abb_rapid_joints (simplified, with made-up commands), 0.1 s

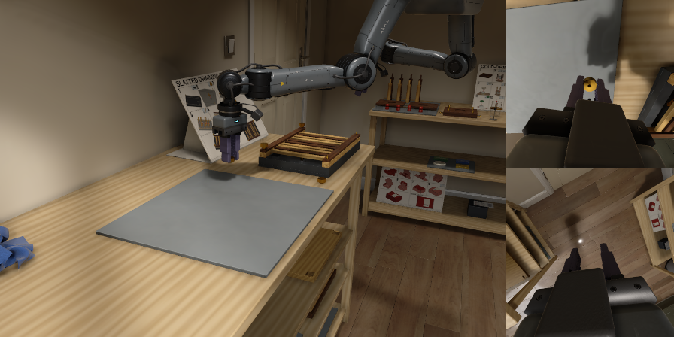R joints -14 8 10 114 -5 -83 3, 408 -377 143, 29 -20 -94, -10 -98 18, 40. L joints 12 13 47 73 -7 -91 -45, 374 613 84, 0 1 -100, -7 -100 -1, 24. Torso joints 669. Base. Camera -403 1560 469, 56 -76 -32, -80 -59 0
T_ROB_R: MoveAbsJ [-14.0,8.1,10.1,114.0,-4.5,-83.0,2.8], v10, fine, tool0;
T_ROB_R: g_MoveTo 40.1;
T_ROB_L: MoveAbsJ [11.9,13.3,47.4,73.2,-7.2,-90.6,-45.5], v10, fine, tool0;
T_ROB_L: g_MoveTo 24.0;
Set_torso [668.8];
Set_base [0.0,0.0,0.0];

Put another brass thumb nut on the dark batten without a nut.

T_ROB_R: MoveAbsJ [-14.0,8.0,10.2,114.1,-4.6,-83.1,2.7], v10, fine, tool0;
T_ROB_L: MoveAbsJ [8.9,8.6,47.1,84.2,-7.2,-95.6,-44.4], v500, fine, tool0;
T_ROB_L: g_MoveTo 0.0;
Set_base [-0.1,0.2,0.0];
